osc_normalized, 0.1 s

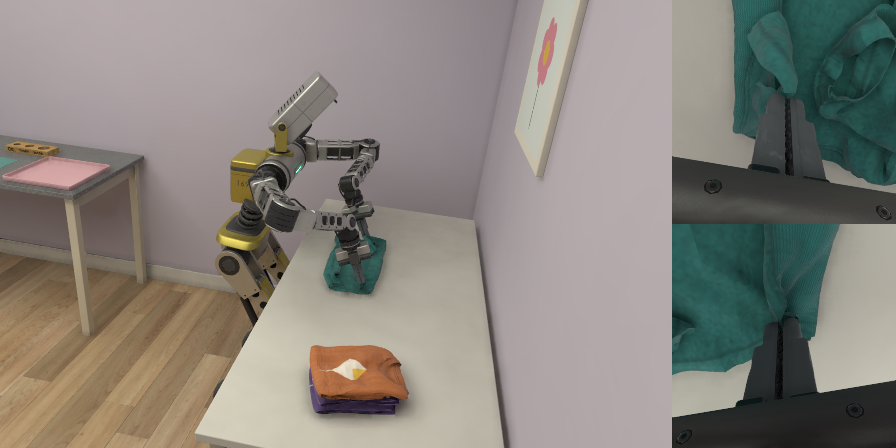R 410 -268 822, 36 -4 -93, 91 21 35, 2. L 384 21 856, 39 1 -92, -91 13 -38, 2. Base. Camera 530 -1844 1735, -13 90 -41, 98 18 8

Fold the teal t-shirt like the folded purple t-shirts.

[-0.014, -0.004, -0.010, -0.012, -0.015, 0.052, 0.99, -0.025, 0.001, -0.022, 0.008, -0.015, -0.017, 1.00, 0.000, 0.000, 0.000]
